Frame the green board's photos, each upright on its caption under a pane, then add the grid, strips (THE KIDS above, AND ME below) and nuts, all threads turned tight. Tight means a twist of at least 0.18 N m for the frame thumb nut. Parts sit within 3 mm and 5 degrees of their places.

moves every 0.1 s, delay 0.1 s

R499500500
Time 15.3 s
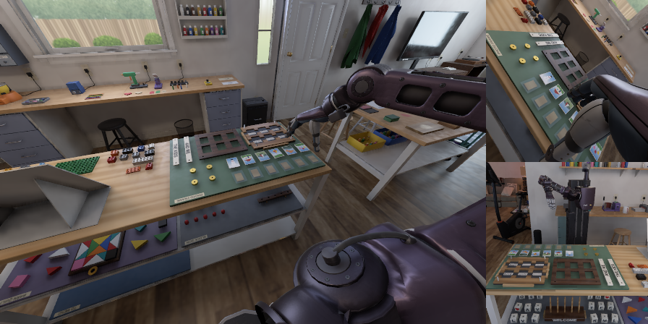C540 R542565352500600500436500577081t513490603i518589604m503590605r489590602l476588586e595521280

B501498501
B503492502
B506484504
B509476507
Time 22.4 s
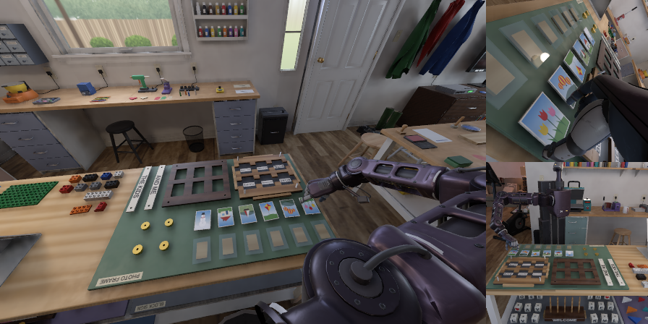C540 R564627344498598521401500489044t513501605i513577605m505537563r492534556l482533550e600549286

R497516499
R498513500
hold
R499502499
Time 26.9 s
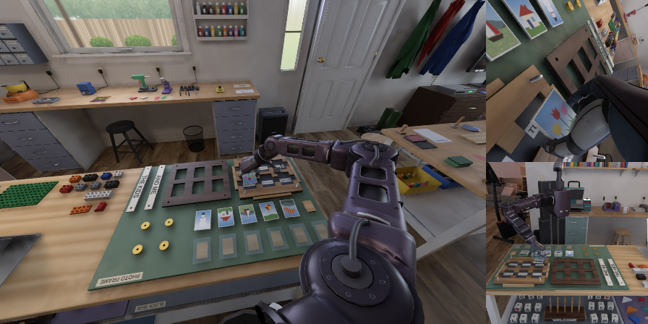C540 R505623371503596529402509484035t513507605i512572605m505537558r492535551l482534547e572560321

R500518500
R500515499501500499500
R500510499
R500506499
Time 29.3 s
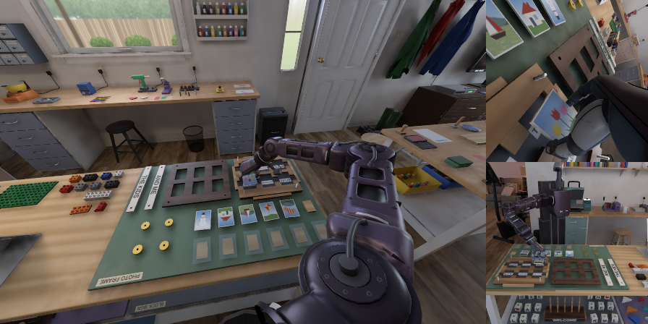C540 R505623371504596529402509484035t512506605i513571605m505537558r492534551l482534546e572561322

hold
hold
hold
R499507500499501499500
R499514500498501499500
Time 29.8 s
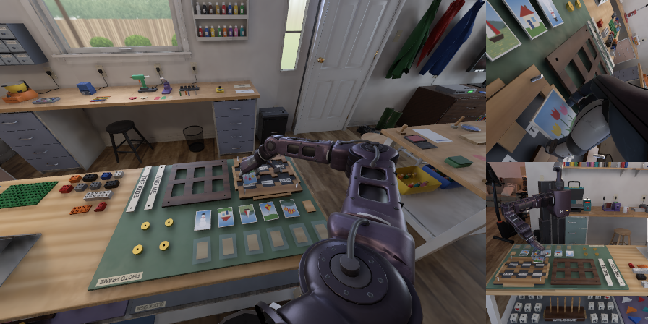C540 R505623371504596529402509484035t512506605i513571605m505537558r492534551l482534546e572561322

R499517500
R500515500
R500510499
R500506498
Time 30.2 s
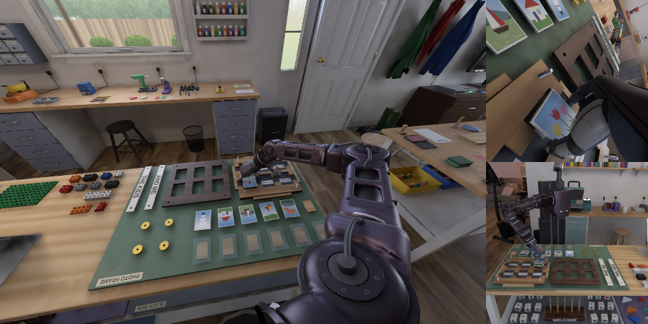C540 R505629371505596527402509484035t512506605i513571605m505537558r492534551l482534546e570563322

R500502497
R500501497
R499500498496500499500
R499500499492501499500e491498507
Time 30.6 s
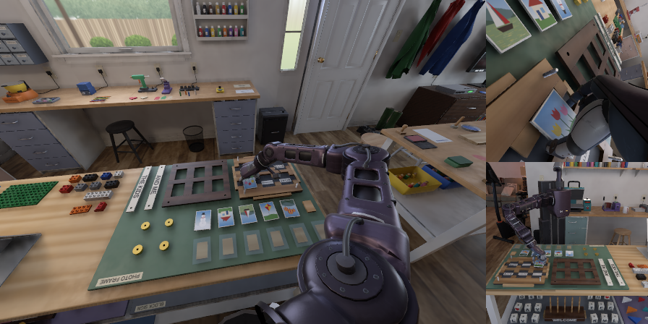C540 R505630371505597526402509484035t512506605i512571605m505537558r492534551l482534546e570563322

R497500500t502505500
R497500500497500500500
R498501499499500502500
R500501499499500504500
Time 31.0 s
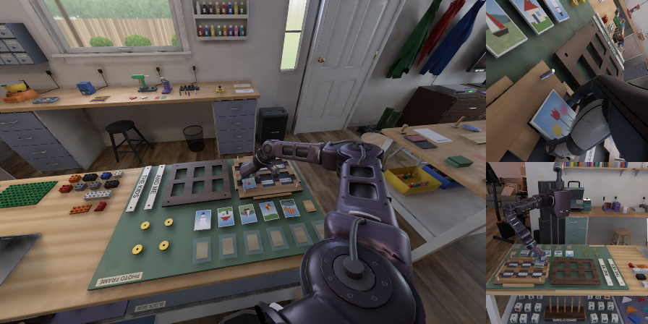C540 R504630371505598519402508484035t513506605i513571605m505537558r492534551l482534546e568562324

R501501499499500506500
R501501499499500506500
hold
R500500499
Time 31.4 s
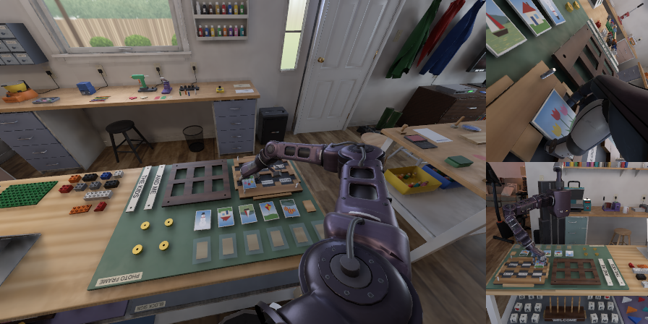C540 R505631371498598518401501484035t513506605i513571605m505537558r492534551l482534546e569563323

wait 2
Rt500502500i500498500
Rt499500500i499500500
Rt500498500i500502500
Rt500496500i500504500
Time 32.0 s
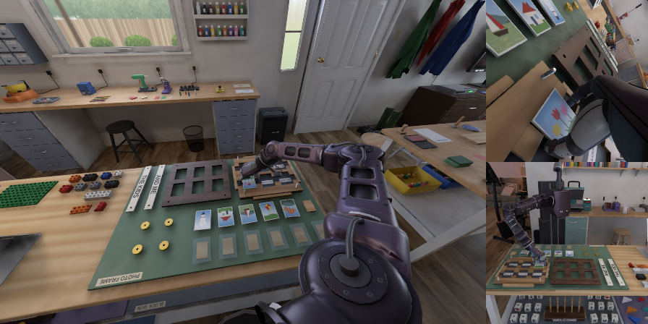C540 R505631371498598518401501484037t513505605i512572605m505537558r492534551l482534546e569563323

Rt500495500i500505500
Rt500497500m500500501r500500501l500500501
Rm500500503r500500502
Rm500500504r500500503
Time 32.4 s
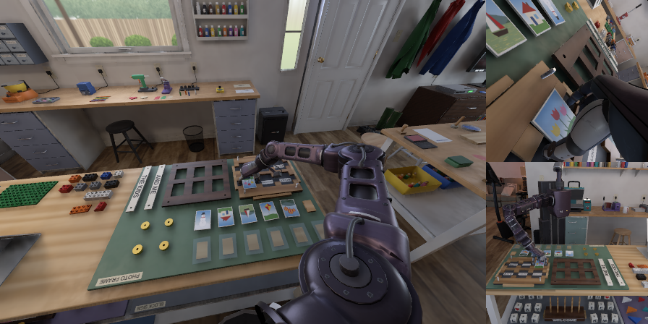C540 R505631371498598518401501484043t513501605i512577605m505537559r492534551l482534546e569563323

R499494499l500500501
R500485499m500500502l500500501
R498477496501500500500r500500502l500500501
R495473490502500501500l500500501
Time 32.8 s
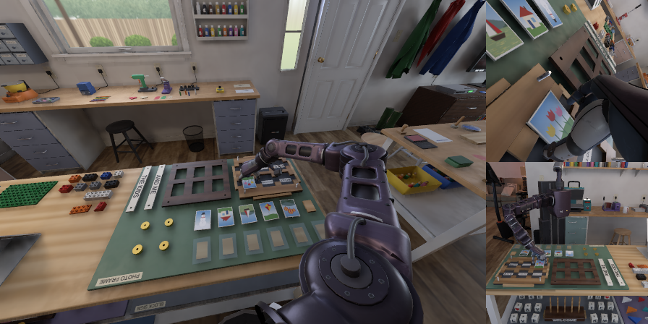C540 R505626371498598518401501484043t513501605i512577605m505536562r492534554l482534548e570561323

R489478478503500501500r500499502l501499502
R483488465505500501500
R477496456507500501500l500500501
R475499451508499501500l500500501
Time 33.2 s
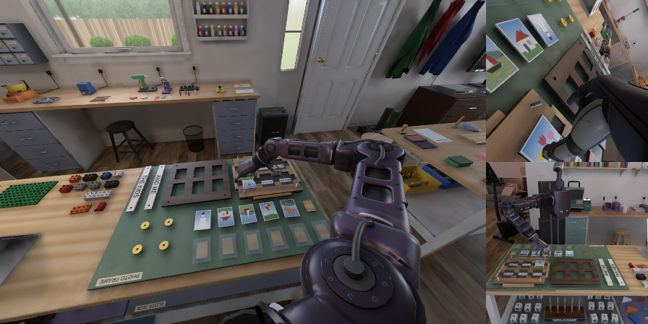C540 R499620359497597525401501485043t513501605i512577605m505536562r492533556l482533549e575558319

R474500450507499501500
R475501450507500502500
R475502452507500502500
R476503454507500502500
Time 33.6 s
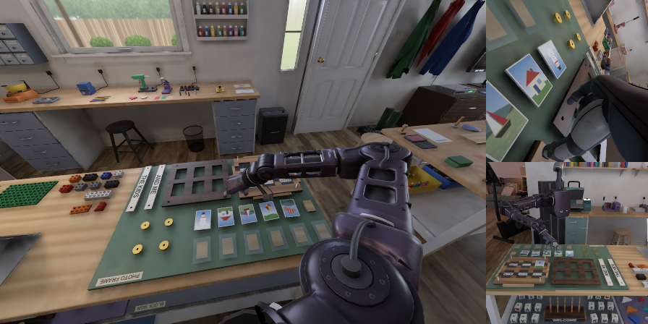C540 R488621338495593536401501484043t513501605i512577605m505536562r492533556l482533550e576559319

R480508463506500501500
R487517476504500501500
R493518489
R498511496
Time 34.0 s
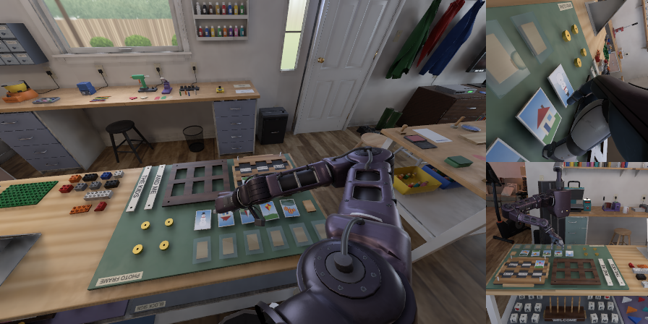C540 R484626330494591540401500484043t513501605i512577605m505536562r492533556l482533550e572564321

hold
hold
hold
R498507500500499500500
R497514500500498500500
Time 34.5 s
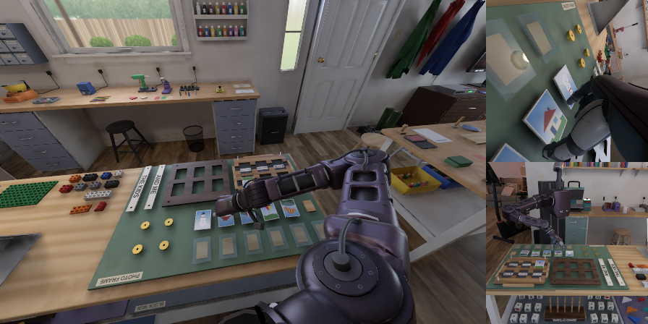C540 R484627329494591540401500484043t513501605i512577605m505536562r492533556l482533550e572565321

R497516500
R498512499
R499507499
R500503499
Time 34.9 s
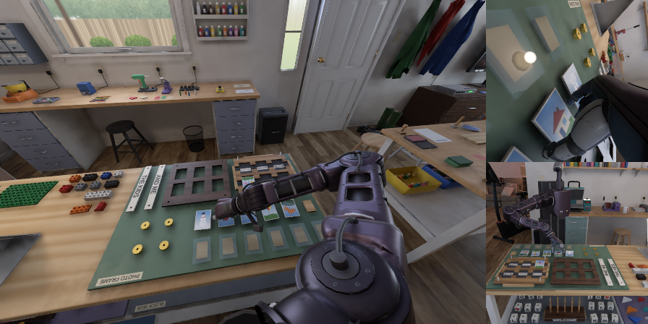C540 R483632329493591540402500482043t513501605i512577605m505536562r492533556l482533550e570567322

hold
hold
Rt500510500i501495500
hold
Ri500495500
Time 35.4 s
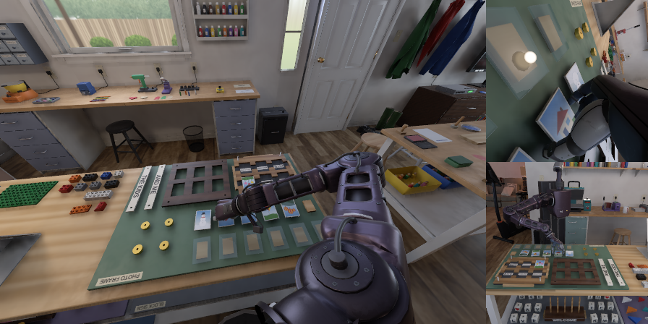C540 R483633329493591540402500482038t513505605i513575605m505536562r492533556l482533550e570567322

Rt500497500i500499500
Rt500501500i500494500m500500499r500500498l500500499
Rm500500498l500500498
R499498499t500504500m500500497r500500497
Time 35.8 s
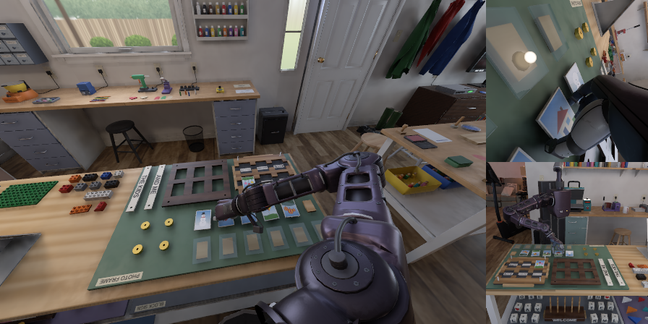C540 R483633329493591540402500482036t513506605i513572605m505536562r492533555l482533550e570567322

R499497499t500505500l500500498
R499491499m500500498r500500498
R500484500m500500498r500501498l500501498
R502477503
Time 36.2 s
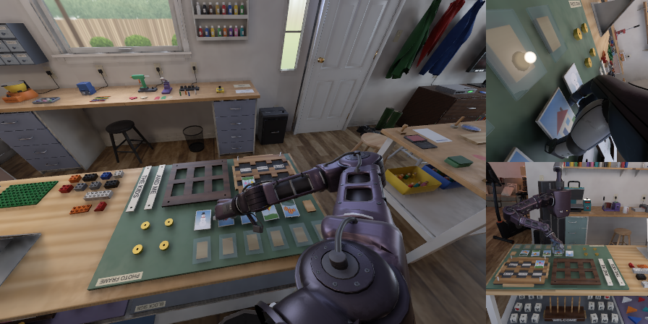C540 R483630329493591540402500482035t513506605i513572605m505537559r492533552l482533547e571566321

R505473508
R511476520501500499500
R520484534502500499500
R526492546502501499500
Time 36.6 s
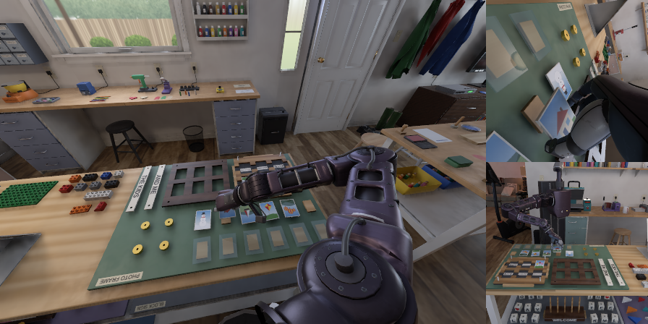C540 R486621335493591541402501482035t513506605i513572605m505537557r492534551l482534546e576560319

R529497551502501499500
R529499551502500498500
R530500552503500498500
R529500550503500498500
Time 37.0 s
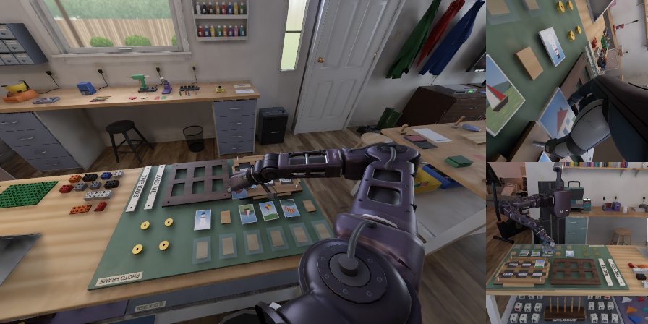C540 R498620355495590543402503483035t513506605i513572605m505537557r492534551l482534546e579557316

R529500550503500498500
R529500550502500498500
R529499551502500498500
R529499550502500498500e486505511
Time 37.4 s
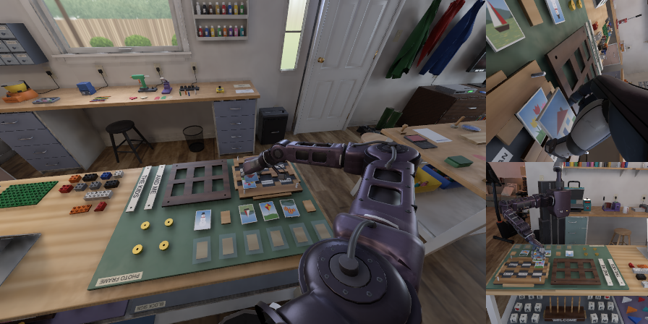C540 R509620376497589546402506483035t513506605i513572605m505537557r492534551l482534546e577559318

R528499550503500498500e481504515
R525502543503501498500e481507513
R518507532e482509511
R511509518
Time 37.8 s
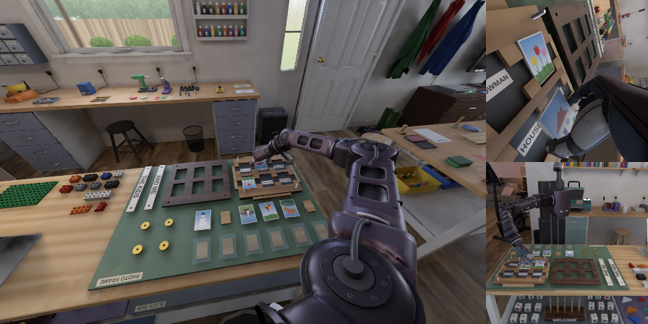C540 R520621394499588548402508484035t513506605i513572605m505537557r492534551l482534546e570561323

R504505507501500499500
R501501501
hold
hold
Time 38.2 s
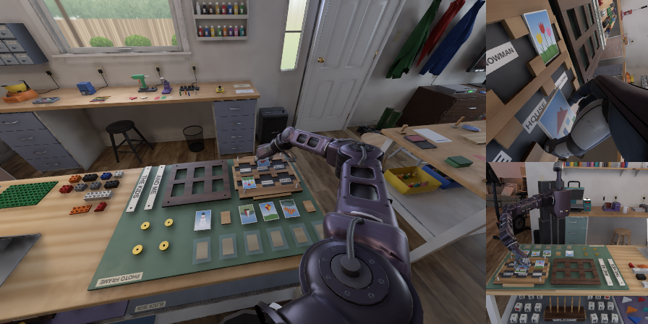C540 R522623398500587548402509484035t513506605i513572605m505537557r492534551l482534546e568563324

R500507499
R500514498501500501500
R500517498
R500514499
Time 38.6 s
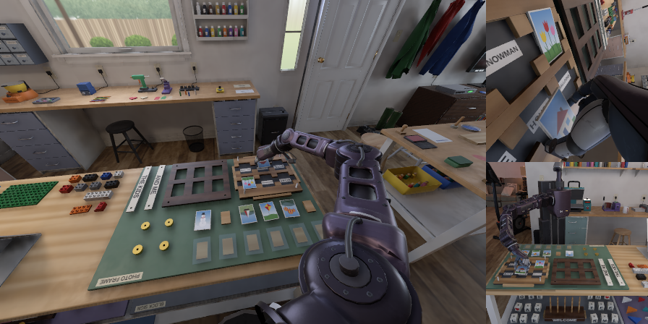C540 R522627398499587549402508484035t513506605i513572605m505537557r492534551l482534546e567564324

R500509499
R499506499
R499502497
R500501496499500500500
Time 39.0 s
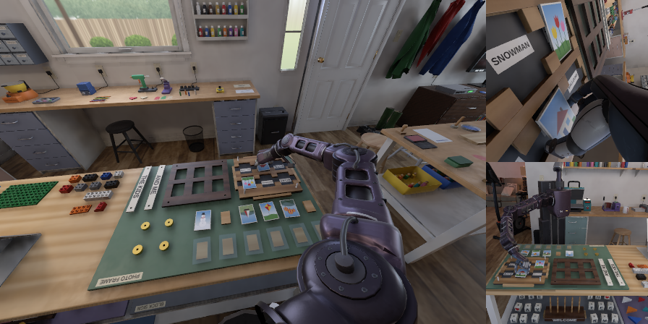C540 R522630398499587549402508484035t513506605i513572605m505537557r492534551l482534546e566566324

R500500497495500499500
R499500499492500499500
R497500500494500499500
R497500500
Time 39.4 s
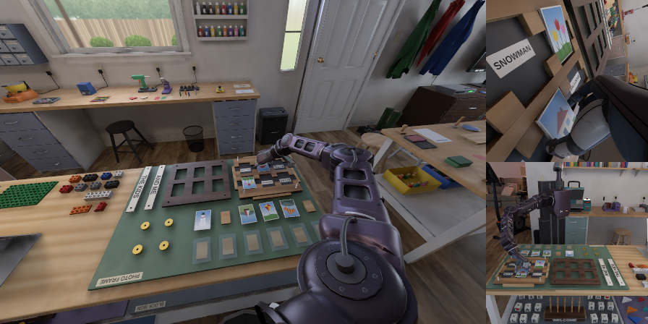C540 R522631397500590543402508483035t513506605i513572605m505537557r492534551l482534546e564567326

R498500499499500502500
R500500500499500504500
R500501500499500506500
R500501500499500506500
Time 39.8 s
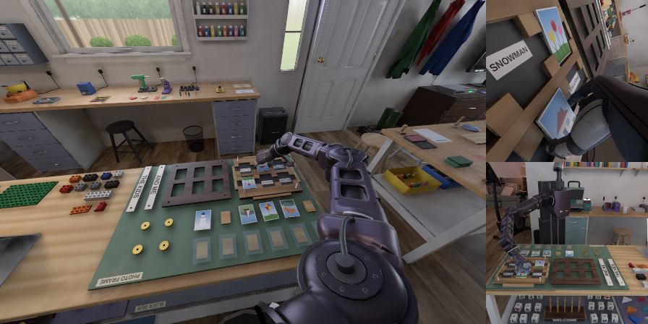C540 R521631398497591541401504483035t513506605i513572605m505537557r492534551l482534546e563568326

R500500499
hold
hold
Rt500502500i500498500
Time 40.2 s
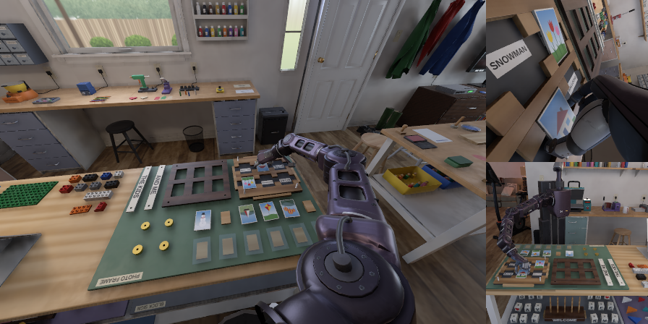C540 R522631398493591540401499483035t513506605i513572605m505537557r492534551l482534546e562569326

Rt500499500i500499500
Rt500498500i500502500
Rt500496500i500504500
Rt500496500i500505500
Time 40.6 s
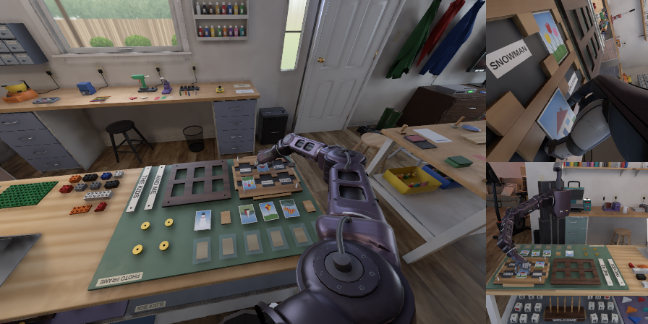C540 R522631398493591540401500483038t513504605i513574605m505537557r492534551l482534546e563569326

Rt500497500i500504500m500500501
Rm500500503r500500502l500500501
Rm500500504r500499502
R500493498r500500503
R500483498m500500502l500500501
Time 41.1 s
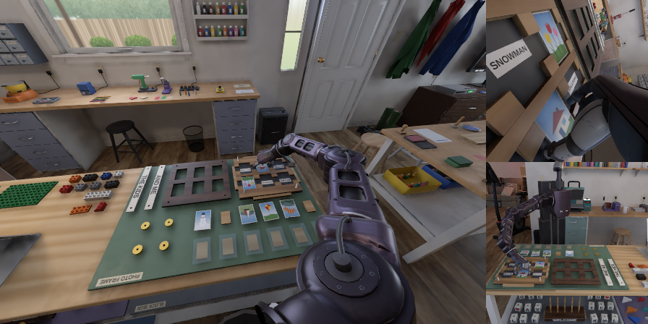C540 R522631398493591540401500483043t513501605i513577605m505536561r492534553l482534547e563568326

R498475493r500500502l501499503
R495472484499500500500
R491478470497499500500l500500501
R487487456496499500500l500500501
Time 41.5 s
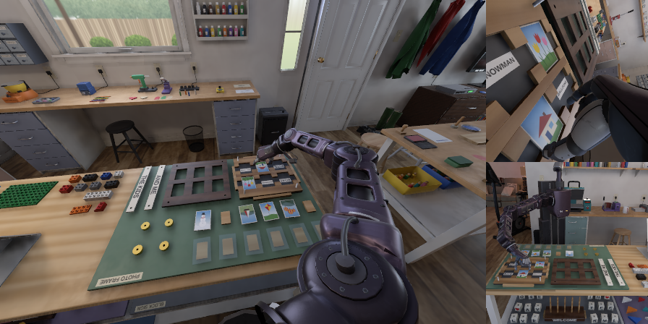C540 R521622394493591540401500483043t513501605i513577605m505536562r492534555l482533550e570562322

R484496446495499499500
R483499442494499499500
R482500442494499499500
R482500441494499499500
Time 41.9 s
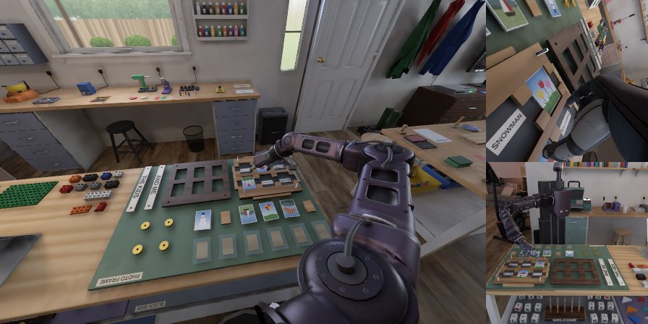C540 R515621373494594534402500482043t513501605i513577605m505536562r492534555l482533550e580557315

R482500442494499499500
R482500442494499499500
R482500443494499499500
R483501444494499499500
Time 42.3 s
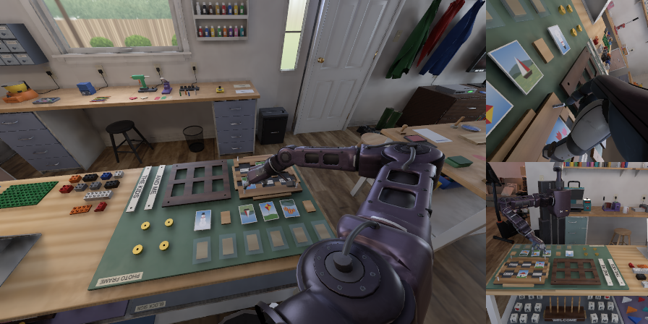C540 R509621350495596527402500481043t513501605i513577605m505536562r492534555l482533550e585554311

R486507453495500499500
R490517468496500500500
R494519484
R497512494
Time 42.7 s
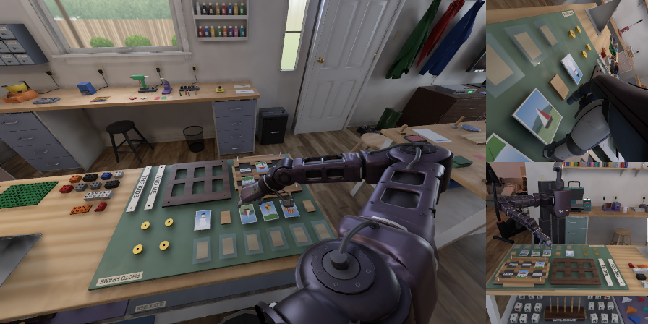C540 R504625334496598521402500481043t513501605i513577605m505536562r492534555l482533550e585555311

hold
hold
hold
R498504499
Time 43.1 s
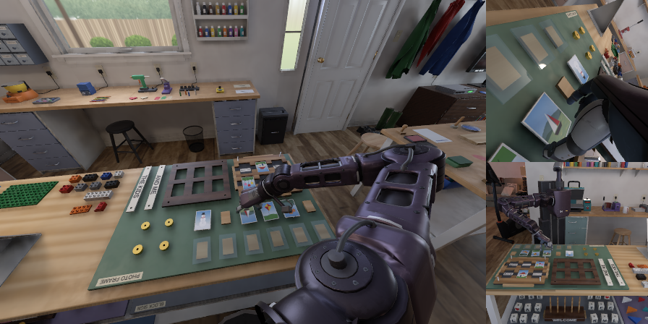C540 R504627333496598521402500481043t513501605i513577605m505536562r492534555l482533550e584555311

R496509499
R496514499500499499500
R498516500
R499511500500500500500
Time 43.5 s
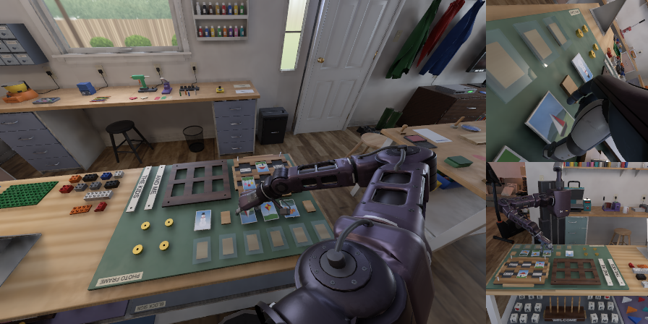C540 R503631333496598521402500480043t513501605i513577605m505536562r492534555l482533550e583557313

hold
hold
hold
R499500499t500510500i500494500
hold
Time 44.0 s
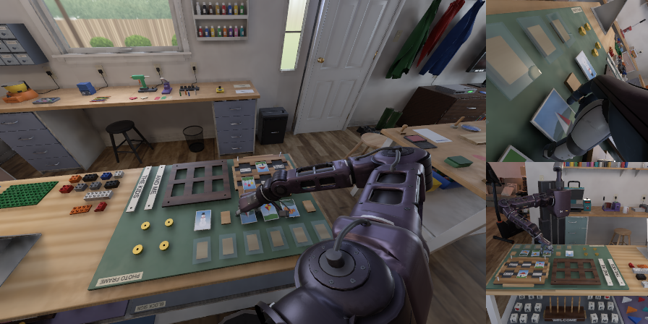C540 R503633333496598521402500480043t513501605i513577605m505536562r492534555l482533550e582558313

hold
Rt500497500
Rt500500499i500494500m500500499r500500499l500500499
Rt500501500m500500498r500500498l500500498
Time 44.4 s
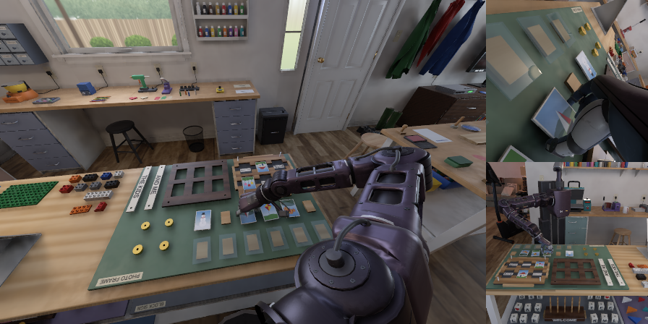C540 R503633333496598521402500480036t513506605i512573605m505536562r492534555l482533550e582558313

R499499499t500505500m500500497r500500497
R499497499t500506500i500496500l500500498
R499491499m500500498l500500498
R499484499m500500498r500501499
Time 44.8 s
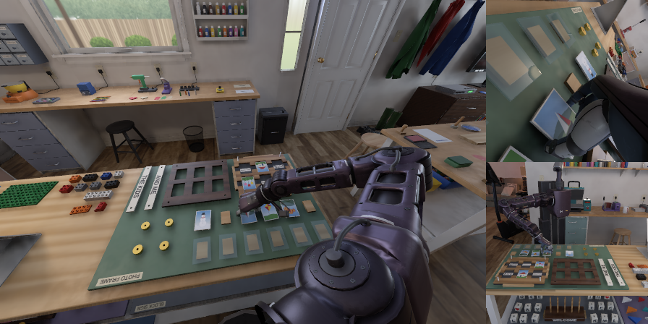C540 R503632333496598521402500480035t513506604i512571605m505536559r492534552l482533548e583557313

R502478502i501495500l500501499
R505475505
R514477514501500499500
R525484526502501498500
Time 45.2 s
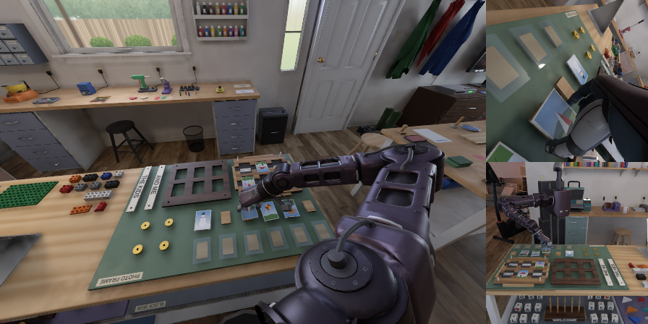C540 R505624335496598521402500480035t513507604i513572605m505536557r492535552l482534547e586553310

R534491536502501498500
R537496539502501498500e508498492
R538498540503501498500e505501495
R538499540503501498500e502503499
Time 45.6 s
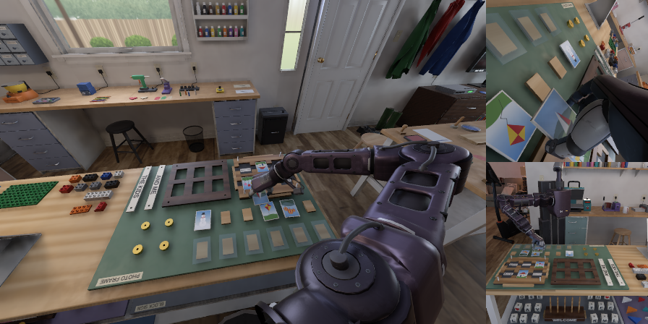C540 R518620349499597523402503482035t513507604i513572605m505536557r492535552l482534547e588551307

R539500540503501498500
R539501540503501498500
R538500540503501497500
R538499540503501497500
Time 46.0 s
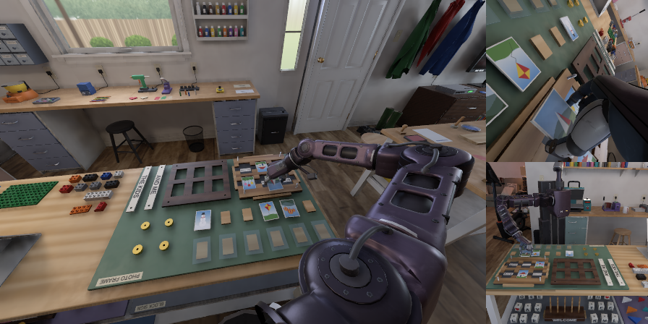C540 R534620365501596527402506483035t513507604i513572605m505536557r492535552l482534547e587552308

R533502534
R524507524502500498500
R513508514
hold
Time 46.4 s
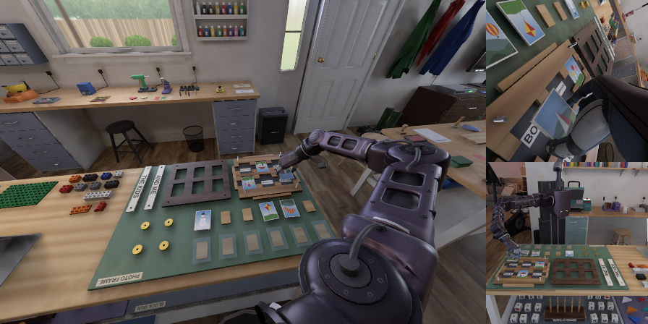C540 R545622378503596529402508484035t513507604i513572605m505536557r492535552l482534547e583555312

hold
hold
hold
R500507499
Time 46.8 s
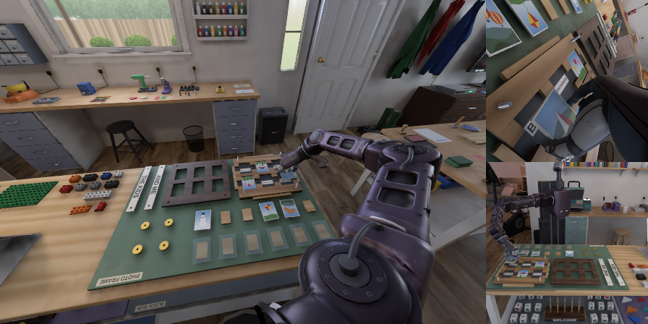C540 R546622379504595530402509484035t513507604i513572605m505536557r492535552l482534547e583555312

R500515498500500501500
R500518498
R500515499
R499510499
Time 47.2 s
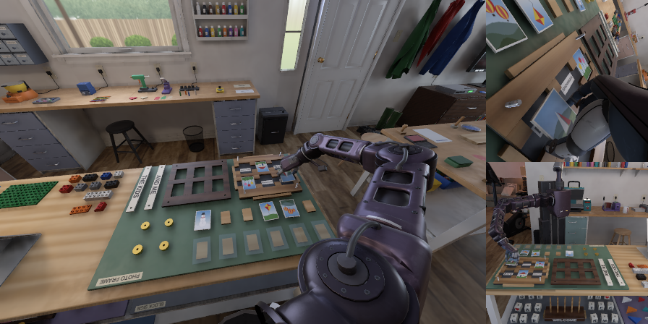C540 R546628378503596529402508484035t513507604i513572605m505536557r492535552l482534547e582557314

R499505499
R499502498
hold
R499500498496500500500t501505500r499500499
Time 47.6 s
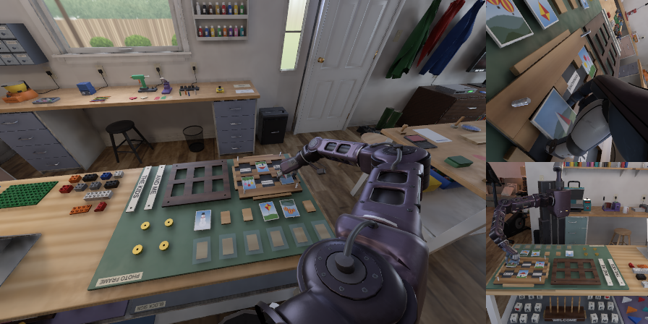C540 R546630378503596529402508484035t513507604i513572605m505536557r492535552l482534547e582557314

R499500499493501499500
R497500500493500499500
R496500500
R498500499499500502500
